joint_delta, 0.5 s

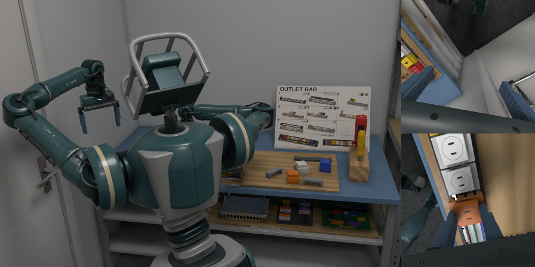R joints 80 57 -78 113 -94 95 8, 421 -245 87, 0 0 -100, 73 -68 0, 37. L joints 128 30 -97 96 -56 98 -114, 404 103 315, 0 0 -100, 0 100 0, 110. Torso joints 383. Base. Camera -1005 458 836, 82 -44 -38, -49 -87 -6

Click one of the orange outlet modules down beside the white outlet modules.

R491495496497491491501463 B500500500
